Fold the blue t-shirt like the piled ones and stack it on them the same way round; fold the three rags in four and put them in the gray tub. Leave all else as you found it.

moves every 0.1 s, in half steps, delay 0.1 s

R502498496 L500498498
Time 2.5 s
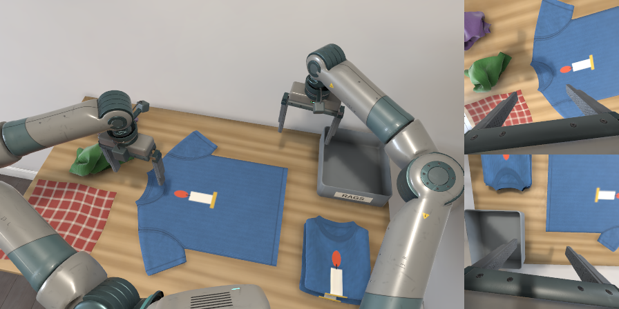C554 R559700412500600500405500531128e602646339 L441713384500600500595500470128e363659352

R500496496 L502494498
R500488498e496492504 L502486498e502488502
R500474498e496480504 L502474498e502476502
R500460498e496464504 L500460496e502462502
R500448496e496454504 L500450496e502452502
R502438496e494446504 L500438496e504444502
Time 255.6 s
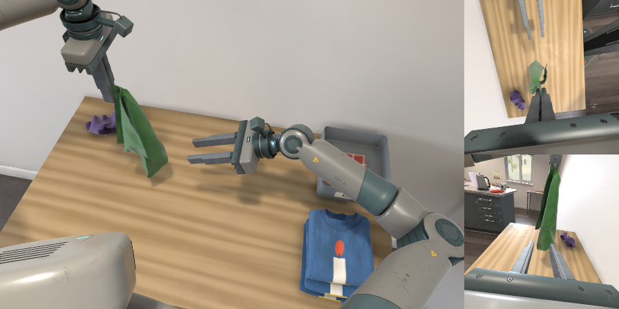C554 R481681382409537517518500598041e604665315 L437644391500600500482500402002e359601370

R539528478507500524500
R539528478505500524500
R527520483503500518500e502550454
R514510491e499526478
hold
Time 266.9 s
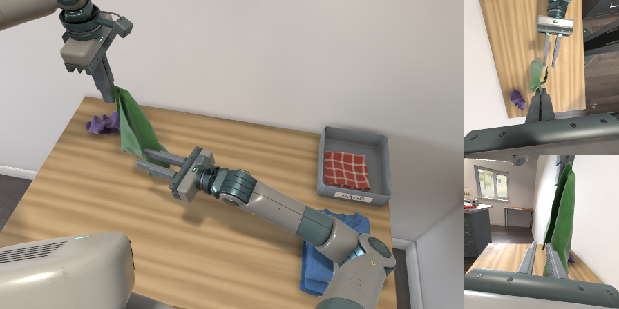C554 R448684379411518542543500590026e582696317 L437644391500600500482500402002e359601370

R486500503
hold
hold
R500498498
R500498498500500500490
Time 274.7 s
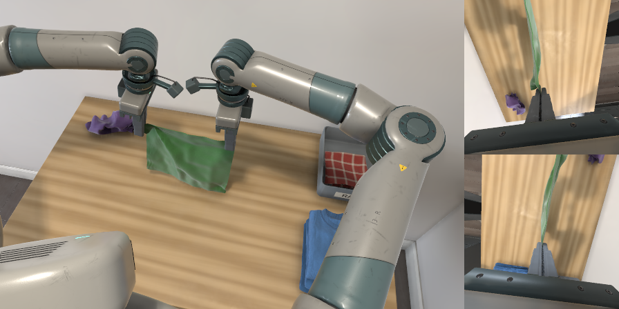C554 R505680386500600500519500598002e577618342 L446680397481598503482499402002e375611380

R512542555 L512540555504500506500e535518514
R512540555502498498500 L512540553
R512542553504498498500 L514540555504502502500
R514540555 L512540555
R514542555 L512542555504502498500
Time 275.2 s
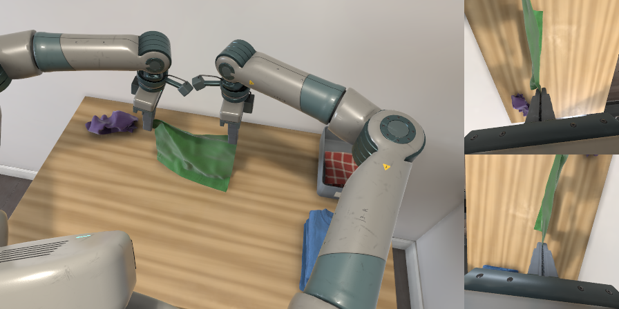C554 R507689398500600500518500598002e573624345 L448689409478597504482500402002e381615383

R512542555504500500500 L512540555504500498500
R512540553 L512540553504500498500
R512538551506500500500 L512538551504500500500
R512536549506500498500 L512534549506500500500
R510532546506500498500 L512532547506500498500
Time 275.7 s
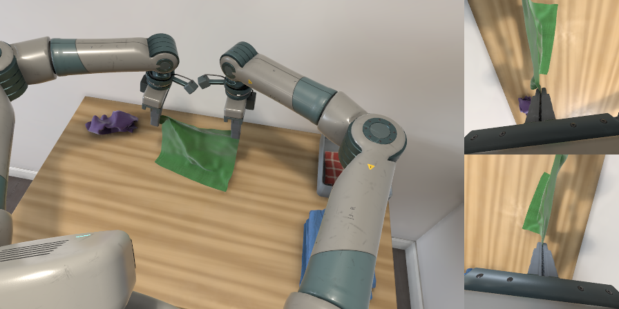C554 R509698410500600502518498598002e569630348 L450698421478597506482502402002e386621385

R512530545506500498500 L510530544506502498500
R510528542506500498500 L508528542506502498500e524516505
R508526540508500498500 L508528540508502498500
R508524538 L508524540508500498500
R510522537508500498500 L510522539508500498500
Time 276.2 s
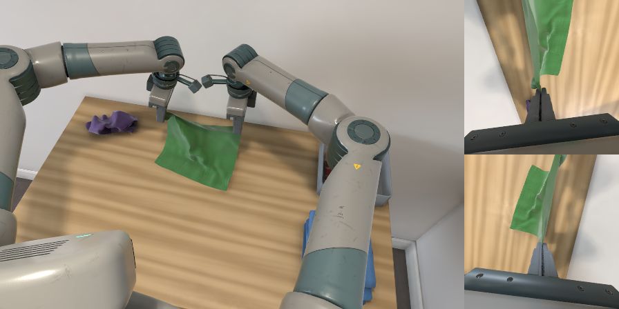C554 R511705420501600505518495598002e564634350 L452705431479597510481506402002e391625387

R508522534 L508520534506500498500
R509520532508500498500 L509518530506500498500
R505512522 L505512520
hold
L502500502502502500500
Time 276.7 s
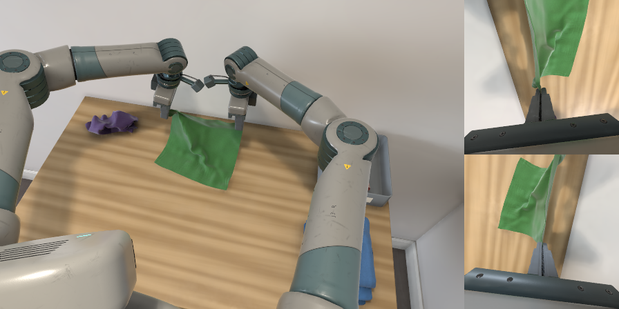C554 R512710428502600510518490598002e560636351 L453710438480597513481510402002e394628387

hold
R502498496
hold
hold
R500498498
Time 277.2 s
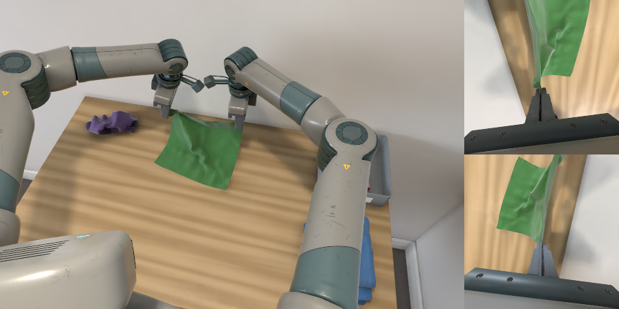C554 R513710428502599510518489598002e560637351 L454710439480597514480510402002e394629387

hold
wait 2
R501504486504502500500 L504508500504502502500
R501510476508504500500 L508522504506504502500
R501516468512508503500 L510532504510508504500
R502520466512508503500 L510534502510508504500
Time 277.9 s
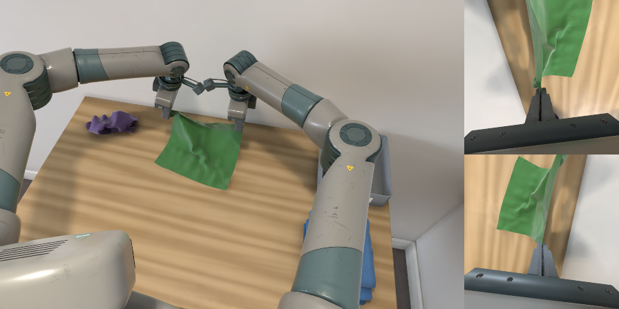C554 R512711426502599513519487597002e562637351 L454713440479596516479512403002e395629388

R498522464512508503500 L506534500510510504500
R494524462512508501500 L506534500510508502500
R492526460514508501500 L502532496512510503500
R490528459514508501500 L500532492514510503500
R490532458514508501500 L499532484516510501500e494514502
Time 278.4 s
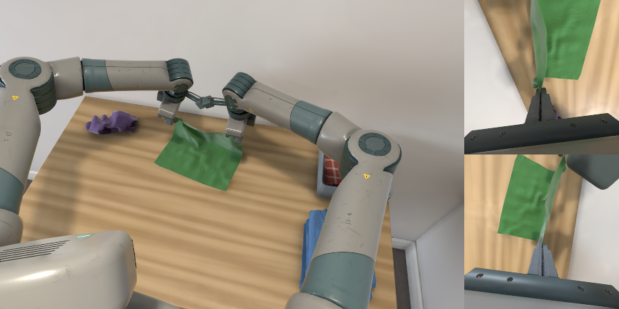C554 R512717419502597522525478594002e571639347 L455720440478594525472518406002e396633388

R488534455514508501500 L495532478514508501500e490508500
R486534455514506501500 L493530474514510501500e486510499
R486536453514506499500e519522487 L491530470514510501500
R484536453514508499500 L491528468514510501500
R484534451514508499500 L492528466516508501500
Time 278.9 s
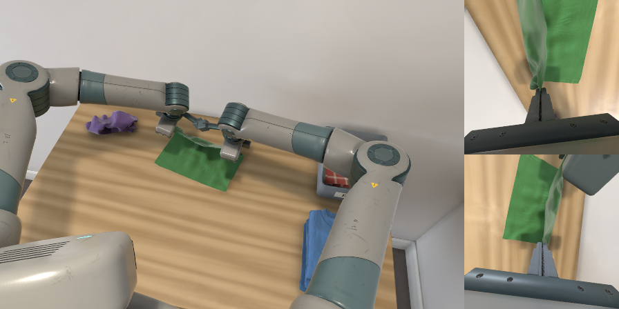C554 R509724410504595532530468590002e577644343 L454727436479591536466528410002e393635387

R482534449514508499500 L490528463516508501500
R482534449514508499500 L488528463516510501500
R484532451514508499500 L488524463514510501500
R486530455514508499500 L490522465514510501500
R486526461514506499500 L491518470512506501500
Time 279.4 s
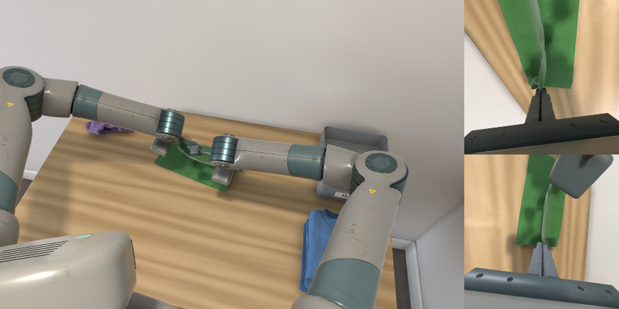C554 R506732400507591541535459584002e578650342 L452733429481586547460537416002e389638387

R488524465512504499500 L491516472512504503500
R489522469510502498500 L491514476510504502500
R491518474510502498500 L493512478510504500500
R493516478510502498500 L495508482508504500500
R493514480510502498500 L495506484508502500500
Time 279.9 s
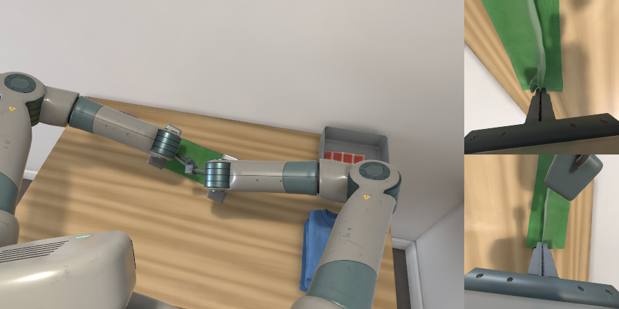C554 R504737394509587549537452580002e578656341 L451737423482582555457543421002e387642386

hold
R498504492 L498500494504500500500
hold
hold
R500498498
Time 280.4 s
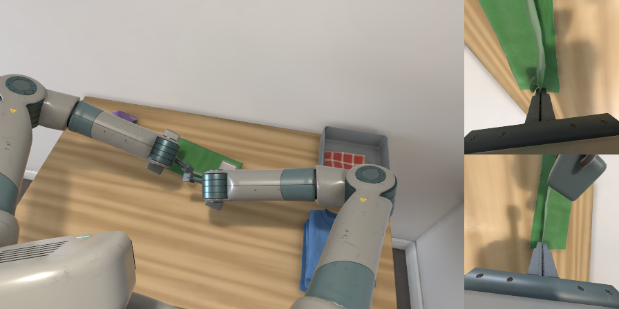C554 R503738392509585552537449578002e577659340 L450737422482580557456546423002e387643386

hold
R498498494 L498498496502500502500
R495498488502502498500 L494498494504500504500
R491498484502504498500 L492496490508502506500
R491500480e486502507 L490494490508502506500
R493498482502504500500 L490494490510500506500
R495498486502504498500 L488494491508500506500
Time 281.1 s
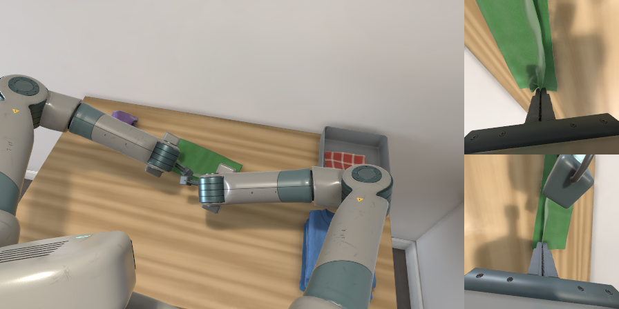C554 R502739390511585552538448577002e576660341 L449737421480578560454547425002e388644386

R496498490500504500506 L490494492506500506510
R496498492 L492494494504500504506
R498498494496502500506 L494494494502500502509
R498496494494500500500 L496492494500500502500
R498494496494500500505 L494492494498500502507
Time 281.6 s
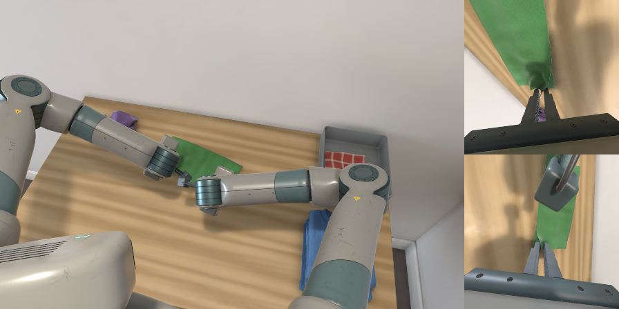C554 R501738388512585551539448576012e574660342 L447736420478575563452548426013e389644386

R498492496494500502500 L494490494
R498490494492500502500 L492488492494498498503
R496486492488500503500 L489484487490496496500
R495480488484500503503 L487478485484496491500
R495472486482500503500 L485472485480496489500
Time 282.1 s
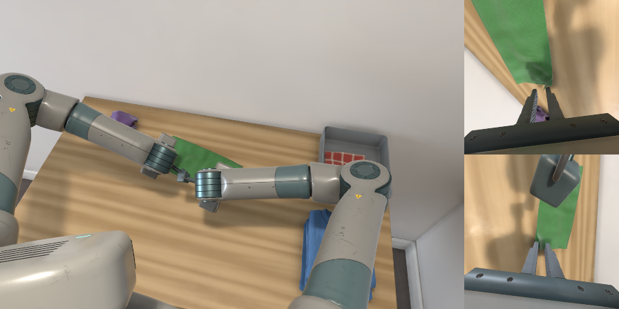C554 R501737387511588546540454579020e574658342 L445734418478578559454545424022e386642386

R495464486480502505500 L482466489477494487504
R496456490482506509500 L482462493475492487500
R498452494481510511504 L482458497473490487500
R502448500483512513500e508480498 L486454503471490487500e458460488
R502452504485518513503e508472500 L486454507473490487503
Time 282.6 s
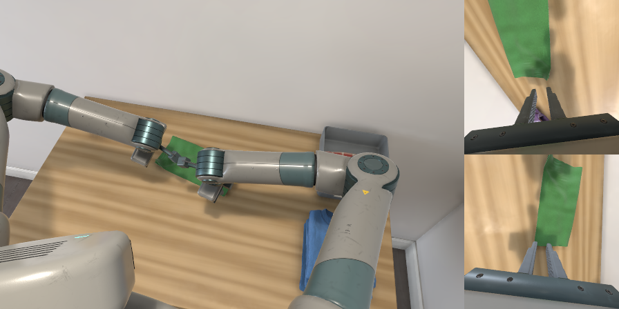C554 R500729385508594533545467583024e576653343 L442727417483588544462535415026e376636383

R500458506487526513500e502480502 L483454511476492489500
R495466512491536514503 L481456515480492489500
R491470516491542512500 L479458517482494489500
R487474521493546512503 L475458521484492491503
R483474525493546512500 L475458523486494491500
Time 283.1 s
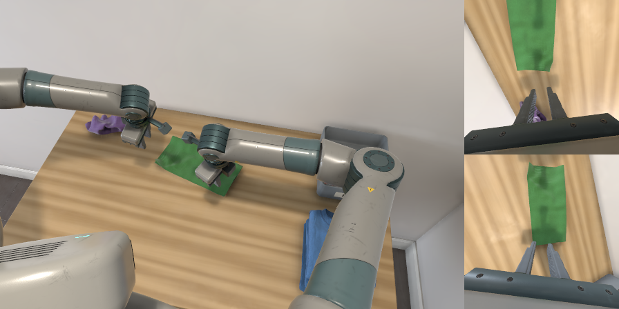C554 R499721388505597523565479573033e576649343 L438719420489595528469524408032e367629380

R481478529493546512503 L473460527486492491500
R479480531493546512500 L473462527486494491500
R477482531494546510503 L473466527486494491500
R477486531494546510500 L471472525486494491500
R477490531494546510503 L471478523488494491504
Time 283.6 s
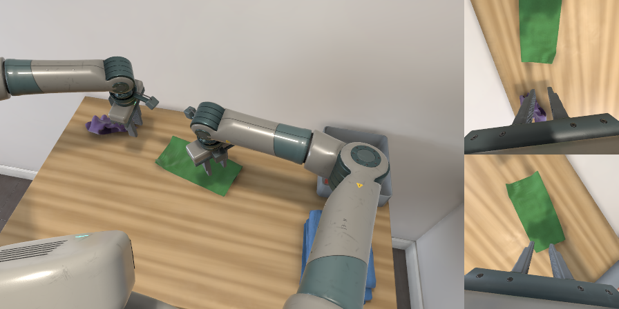C554 R494717394504599516587488548039e569649347 L432711426494598518475516404032e361626377

R477494529494546510500 L471482523490494494500
R477498529496548508503 L471486523494496496500
R477498529496548506500 L473488523496498496500
R479500529494548506503 L473490521496498498500
R479500529494548506500 L471490521496498498500
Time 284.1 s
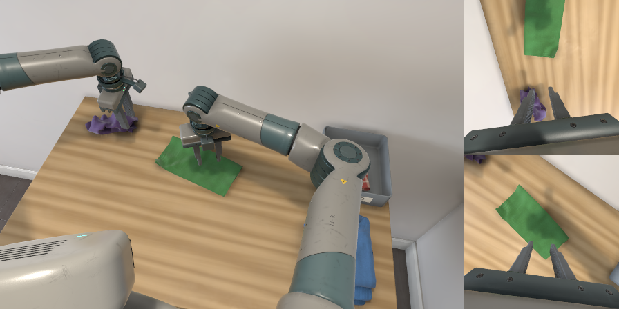C554 R489717401503599510599495516048e561651350 L426708431498599511479511403036e357626375

R477502529494546504500 L471490521498498498503
R477504529494546504500 L471492519498498498500e496498498
R475506529494546504505 L471492519498498498500
R475508529496548506500 L471494519496498498500
R475510529496548506503 L471494517496498498500
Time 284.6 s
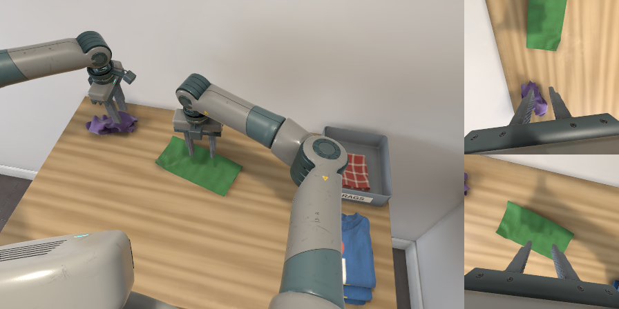C554 R484718407502600504598498482053e551652353 L419707435500600509481509402039e355626374

R475512529496548506500 L471494517496498498500
R479512523496540504500 L477496511498498498500
L486496505
hold
R500498498500502500500
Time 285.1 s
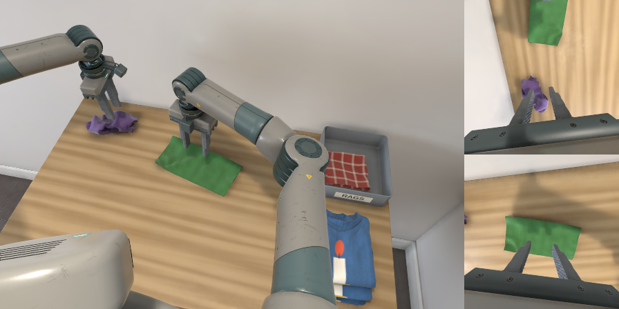C554 R479720413500600500590500456056e542654354 L414707439502600507482507402039e354627373

R502498498
hold
hold
R496522496
R492546496
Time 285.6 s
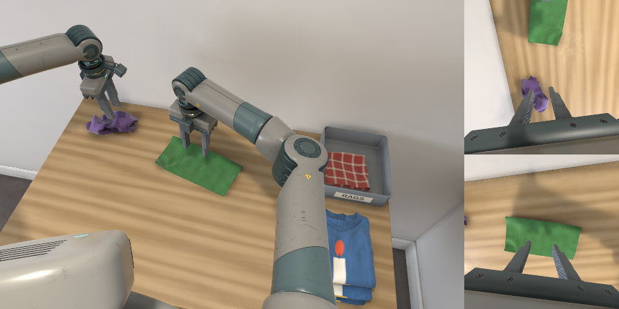C554 R479720413500600500590500456056e542654354 L414707439502600507482507402039e354627373

R490564494
R490564494
R492556494
R494548496
R498542496
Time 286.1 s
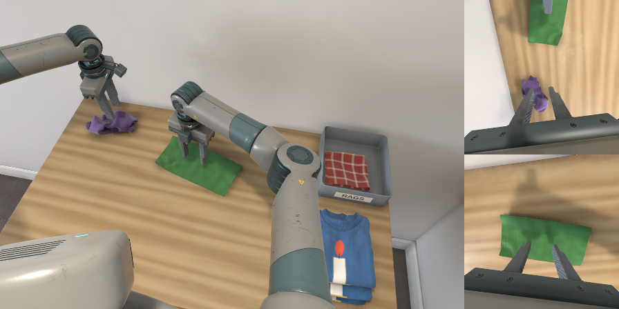C554 R477733412500600499590500456056e539660354 L414707439501600507482507402039e354627373

R500538496
R500532498
R502528498
R500520498
R502514498
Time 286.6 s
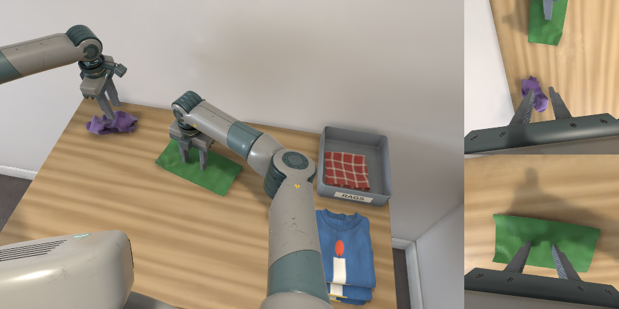C554 R477740412500600499590500456056e537664353 L414707438501600507482507402039e354627373

hold
hold
hold
R502504496500500500491
hold
hold
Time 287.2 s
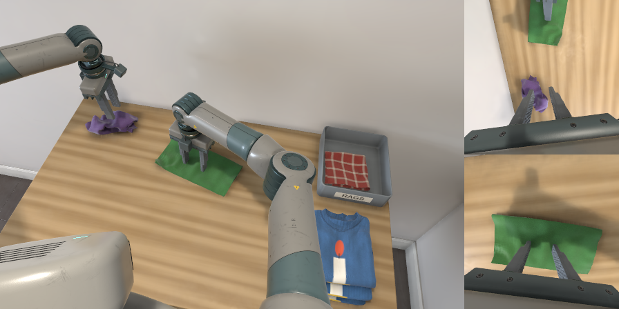C554 R477741412500600500590500456056e537665352 L414707438501600507482507402039e354627373

hold
R502504496500500500492
hold
R502504498500500500492
hold
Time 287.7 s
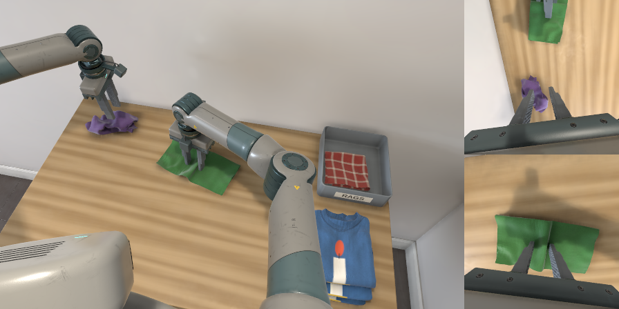C554 R477741412500600500590500456040e537665352 L414707438501600507482507402039e354627373

R502504496500500500491
hold
R502504496500500500492
hold
R502504496500500500492
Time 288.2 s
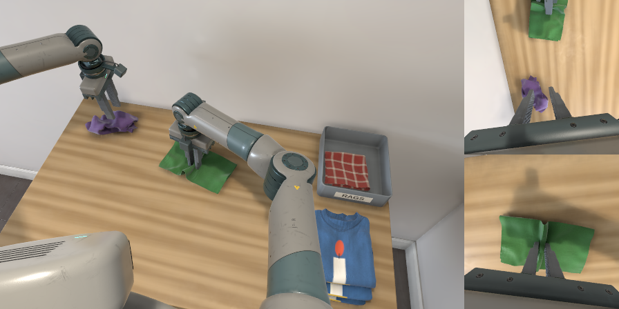C554 R477741412500600500590500456016e537665352 L414707438501600507482507402039e354627373

hold
R502504496500500500495
R502504496500500500495
R502504496500500500495
R502504496500500500495
R500504498500500500495
hold
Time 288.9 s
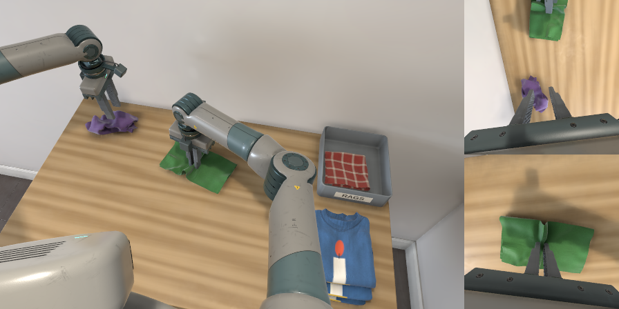C554 R477741412500600500590500456009e538665352 L414707438501600507482507402039e354627373

hold
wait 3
R502498496
R502492496
R502486496
R500478496
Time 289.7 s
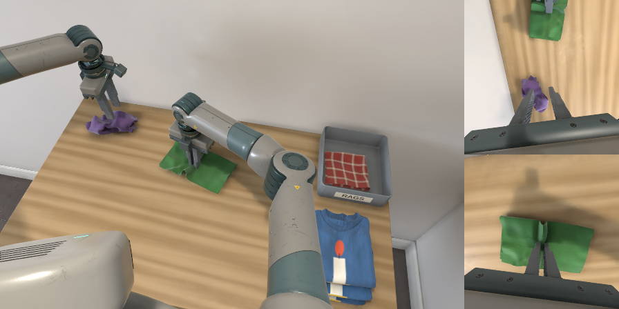C554 R477741412500600500590500456009e538665352 L414707439501600507482507402039e354627373

R500472498
R502468498
R502464498
R502462496
R500458496
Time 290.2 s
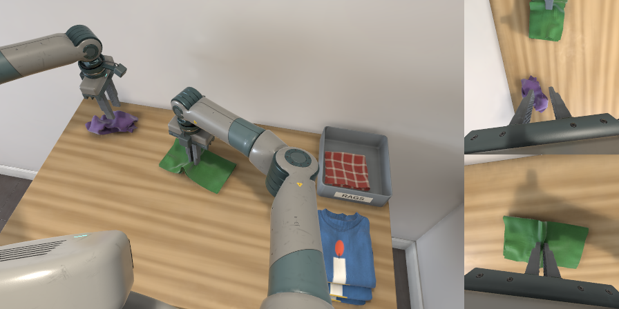C554 R477735412500600500590500456008e539662353 L414707438501600507482507402039e354627373

R500458496
R500468498
hold
hold
hold
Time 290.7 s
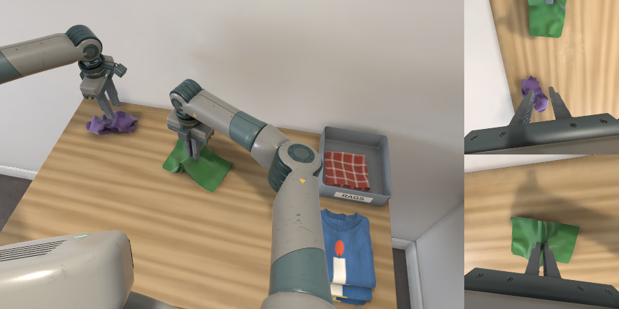C554 R477729412500600500590500456008e539659354 L414707438501600507482507402039e354627373

hold
R502472496500498500500
R502448496
R502430498
R500430496
R500434498
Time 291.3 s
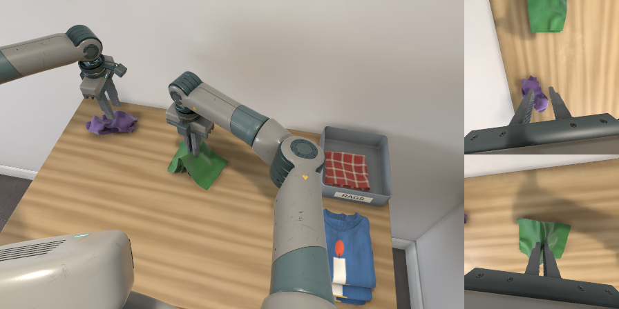C554 R477722412500600500590500456008e540655354 L414707438501600507482507402039e354627373

R500438498
R500446496500498500500
R502452496502498500500
R508458496502498500500
R516462497502496500500
